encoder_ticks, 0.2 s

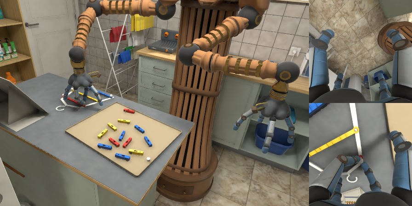R joints 86 89 -117 105 81 -64 15, 513 -589 47, 0 0 -100, 99 11 0, 10, tips 0 -14 179, 115 0 177, 0 15 179, -116 0 177. L joints -41 71 92 116 -72 -97 16, 580 377 150, 0 0 -100, 0 -100 0, 195, tips 0 110 179, 110 0 179, 0 -110 179, -110 0 179. Torso joints 459. Base. Camera 1440 141 704, -83 -25 -50, -32 94 6
3022,3061,712,3242,2972,1323,2224,10,0,-14,179,115,0,177,0,15,179,-116,0,177,1580,2854,3094,3368,1232,947,2229,195,0,110,179,110,0,179,0,-110,179,-110,0,179,459,0,0,2048

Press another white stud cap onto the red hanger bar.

3021,3056,709,3237,2968,1326,2223,0,0,-2,172,115,0,177,1,-3,168,-116,0,177,1580,2854,3094,3368,1232,947,2229,195,0,110,179,110,0,179,0,-110,179,-110,0,179,459,0,0,2048
